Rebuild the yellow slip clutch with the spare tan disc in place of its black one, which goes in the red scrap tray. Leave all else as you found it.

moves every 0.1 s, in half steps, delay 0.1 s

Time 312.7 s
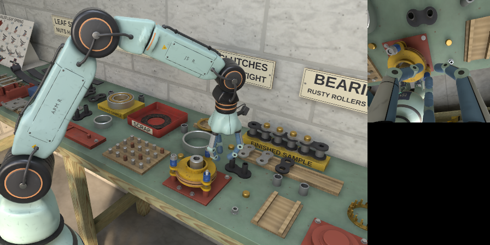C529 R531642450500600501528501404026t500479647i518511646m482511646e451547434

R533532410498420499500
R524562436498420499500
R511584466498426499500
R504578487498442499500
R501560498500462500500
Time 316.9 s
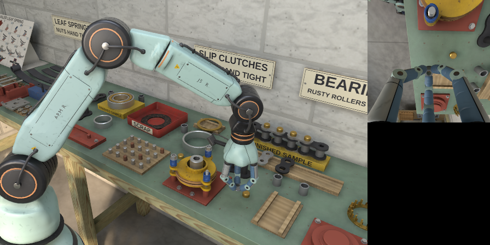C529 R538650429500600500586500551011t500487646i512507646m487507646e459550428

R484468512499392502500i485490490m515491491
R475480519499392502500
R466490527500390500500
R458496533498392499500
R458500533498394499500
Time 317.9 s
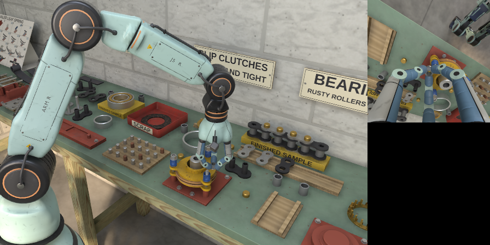C529 R521642442501600500414501552011t500487646i512507646m487507646e443541431

R489516507499446502500
R497514501500474500500
R500508500502490501500
hold
R500500500500500500500
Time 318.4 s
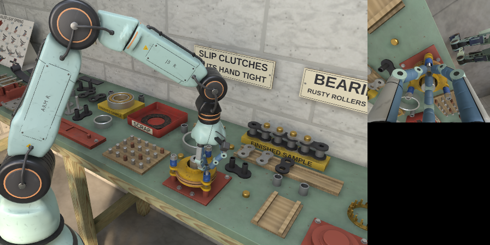C529 R518645445500600500400500510011t500487646i512507646m487507646e442541432

hold
R500500500
R501502498
R503504497
R503506499
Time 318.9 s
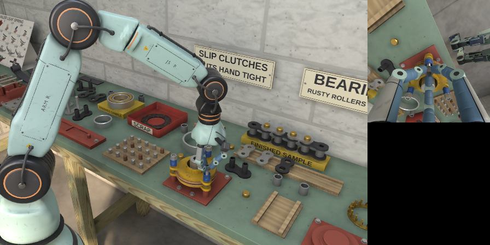C529 R518646444500600500400500510011t500487646i512507646m487507646e442541432

R500510500
R500512500
R500510500
R500506500
hold
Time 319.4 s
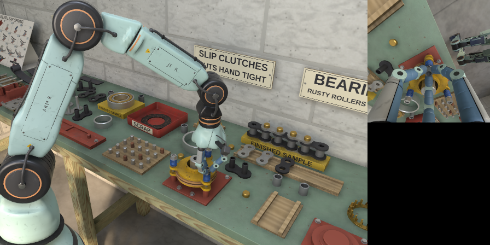C529 R518648444500600500400500510011t500487646i512507646m487507646e443542432

hold
R500502500500524500500
R499502497500550500500
R499502497500580500500
R498502499500602500500
R498502499500612500500
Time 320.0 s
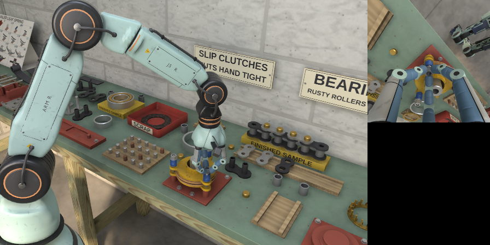C529 R518648444500600500410500544011t500487646i512506646m488508646e443542432

R498502499500616500500
R496502499500616500500
R496502501502614501500
R497502501502616501500
R497500501500616500500
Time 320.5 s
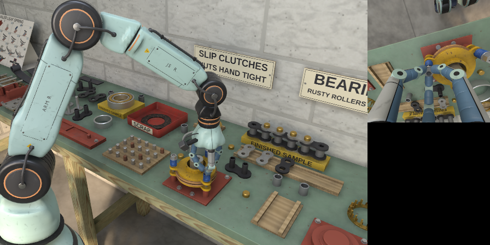C529 R518648444500600500495500600011t500487646i512506646m487508646e443542432

R497500501500616500500
R497502501502614501500
R499502504502614501500
R499500504500616500500
R499500504500614500500t500512494i485491492
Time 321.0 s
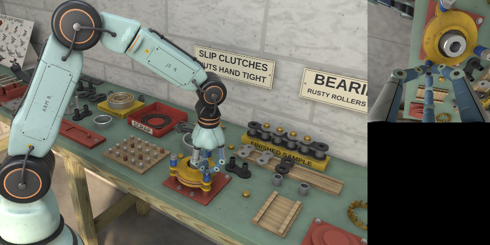C529 R518648445500600500586500551011t500487646i512506646m487508646e443542432

R501500503502616501500
R501500503503614499500
R501502503501614498500
R501502503500614500500
R501500503502614501500
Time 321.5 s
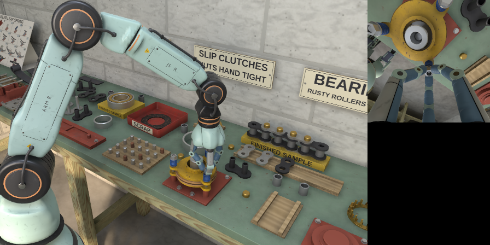C529 R518648445501600500585499448011t500487646i512507646m487508646e443542433

R502500501502616501500
R502500501500616500500
R502500501500614500500
R502502501501614498500
R503502499501612498500
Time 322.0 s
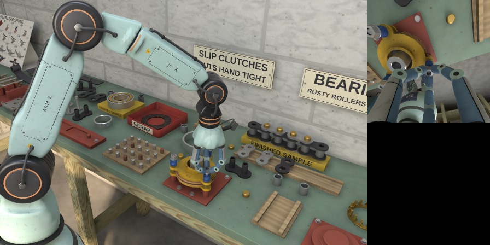C529 R518648445500600500493500400011t500487646i512507647m488508646e443542433

R501500498500614500500
R501500498500616500500
R501500498500606500500i484492490m515490490
R501500498500568500500
hold
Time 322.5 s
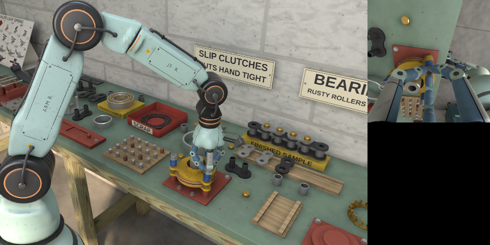C529 R518648445500600500410500456011t500487646i512507647m488508646e443542433

Rt500510495i487493492m513491492
Rt500508496i490494494m511493494
Rt500506497i492495496m508495496
Rt500502499i497498499m503498499
R500500500500488500500t500499500i501500500m499500500
R500500500500448500500t500497500i502501500m498501500
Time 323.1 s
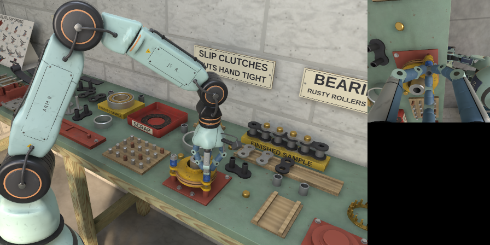C529 R518648444500600500407500464013t500486646i512507647m486508646e443542432

R500502500500406500500t500495500i504502500m496503500
R500502500500388500500t500493500i506503500m495504500
R500500500500384500500t500495500m495504500
R500500500500384500500t500498500i503502500m499501500
R500500500500380500500
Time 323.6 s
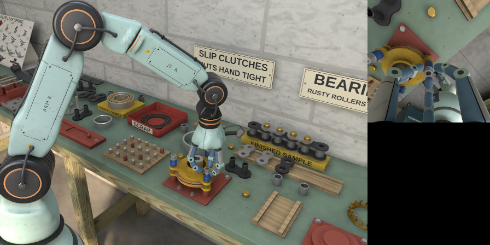C529 R518649444500600500483500401028t500479646i519511647m480512646e443542432

R500500500500382500500m501499500
R500500500500384500500
R500500500498382499500
R500500500498382499500
R499500502499382502500
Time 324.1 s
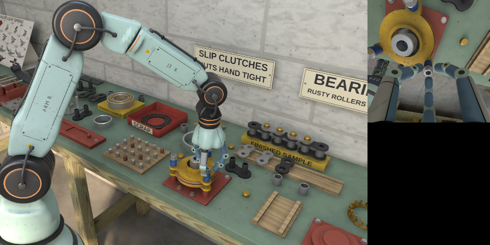C529 R518649444501600500581499441027t500479647i519511647m481511646e443542432

R500500500499382502500
R500500500500384500500
R500500500500382500500
R500500500498382499500
R500500500498384499500
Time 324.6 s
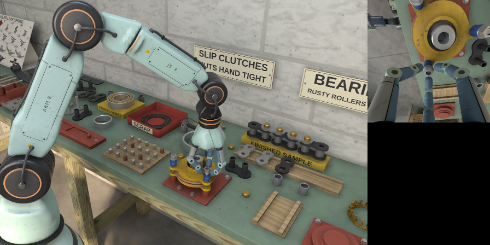C529 R518649445500600500593500536027t500479647i519511647m481511646e443542432

R497500501500382500500
R500500500499382502500
R500500500498382499500
R500502500498384499500
R498500499500382500500
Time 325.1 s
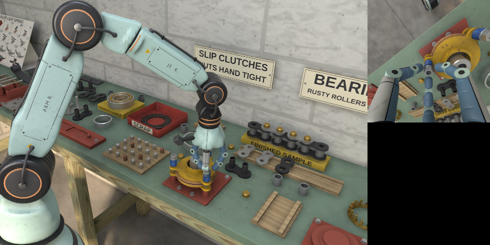C529 R518649445501600500498500600027t500479647i519511647m481511646e443542432

R500500500499388502500
R500500500500432500500
R499500502500478500500
hold
R500500500
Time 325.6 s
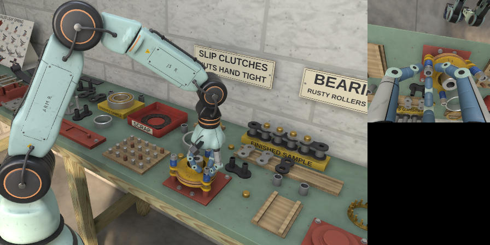C529 R518649445500600500447500585027t500479647i519511647m481511646e443542432

R500500500500492500500t500505500i496497500m504498500
R500500500500454500500
R502500501500422500500t500505500i495497500m504498500
R502500501500438500500t500505500i495497500m504497500
Rt500505500i495497500m504497500
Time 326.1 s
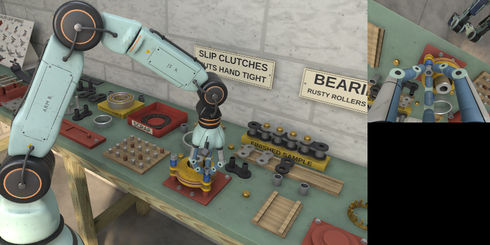C529 R518649445500600500420500560017t500484647i515508647m485509647e443542432

R500500500500514500500t500500499i499500500m504497500
R500502500500544500500t500499499m502499500
R500502500500566500500t500507497i492495496m506497497
R500500500500580500500t500511496i486492493m510494494
R500500500500596500500t500512495i486492492m510492493
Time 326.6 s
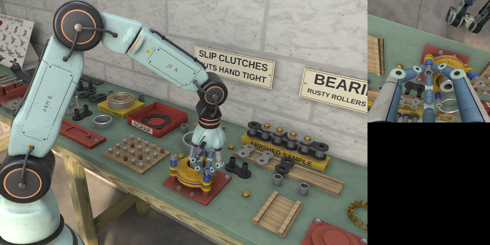C529 R518649445500600500443500582013t500485647i513507647m488508647e443542433

R500500500500608500500t500512495i485492492m512492493
R500500500500614500500t500513494i484491491m513491492
R500500500500616500500t500514493i482490489m515490490
R499500502500616500500
R499500502501616498500
